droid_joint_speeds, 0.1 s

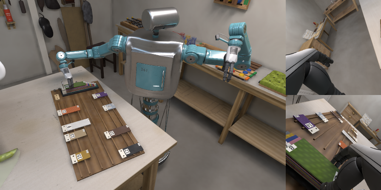R joints -38 42 65 83 94 -94 -89, 155 -606 71, 0 0 -100, 74 67 0, 52, tips 15 13 124, 21 80 125, 4 80 125. L joints -8 87 71 123 100 -108 32, 314 411 450, 0 0 -100, -100 0 0, 96, tips 15 12 123, 21 -106 124, 4 -106 125. Torso joints 321. Base. Camera 1277 176 937, -79 -15 -59, -23 97 5

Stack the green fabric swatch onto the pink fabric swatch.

[0.01, 0.00, -0.01, -0.01, 0.00, 0.01, -0.01, 0.61, 0.000, 0.000, 0.000, 0.000, 0.000, 0.000, 0.000, 0.000, 0.000, 0.00, 0.00, 0.00, 0.00, 0.00, 0.00, 0.00, 0.00, 0.000, 0.000, 0.000, 0.000, 0.000, 0.000, 0.000, 0.000, 0.000, 0.000, 0.000, 0.000, 0.00]
